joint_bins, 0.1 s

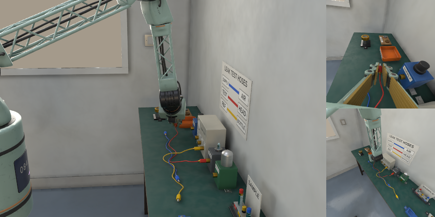R joints -27 63 108 -56 -45 10, 737 576 74, 19 75 -63, 97 -24 0, 14. Torso joints 265. Base. Camera 506 -1045 708, 9 94 -32, 100 -10 1

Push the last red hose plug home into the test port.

125 126 136 152 126 122 0 128 128 128 128
